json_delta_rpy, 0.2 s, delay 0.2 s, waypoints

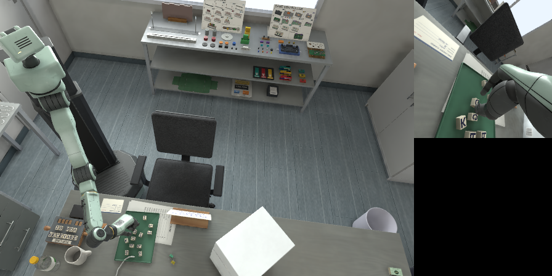R 697 10 53, 28 17 -95, -52 86 0, 14, tips 19 33 149, 20 79 151, 8 53 90, -13 48 80. Base. Camera 1165 103 1500, -43 35 -84, 57 82 5

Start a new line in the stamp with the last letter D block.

{"arm": {"position": {"x": 0.0, "y": 0.0, "z": -24.0}, "rotation": {"roll": 0.1, "pitch": -0.2, "yaw": -0.6}, "thumb": {"thumb_x": 0.3, "thumb_y": 0.8, "thumb_z": -0.9}, "index": {"index_x": -0.2, "index_y": -0.3, "index_z": 0.0}, "middle": {"middle_x": -0.1, "middle_y": 0.0, "middle_z": 0.1}, "ring": {"ring_x": 0.0, "ring_y": 0.0, "ring_z": 0.1}}}
